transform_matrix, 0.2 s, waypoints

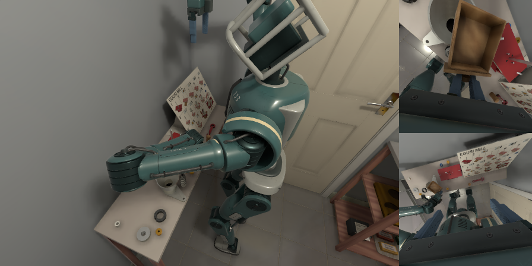R 328 -128 618, 0 0 -100, 0 -100 0, 110. L 285 119 138, 21 -15 -97, 54 -81 24, 17. Base. Camera 44 593 839, 26 -67 -69, -93 -37 0
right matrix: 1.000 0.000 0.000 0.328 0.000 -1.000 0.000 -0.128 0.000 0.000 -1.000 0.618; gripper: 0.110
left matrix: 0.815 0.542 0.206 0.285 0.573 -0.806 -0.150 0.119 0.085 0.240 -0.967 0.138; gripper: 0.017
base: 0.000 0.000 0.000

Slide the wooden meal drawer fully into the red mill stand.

right matrix: 1.000 -0.001 0.000 0.328 -0.001 -1.000 0.000 -0.128 0.000 0.000 -1.000 0.618
left matrix: 0.899 0.400 0.179 0.276 0.430 -0.885 -0.181 0.098 0.086 0.240 -0.967 0.127; gripper: 0.009
base: 0.000 -0.001 -0.001
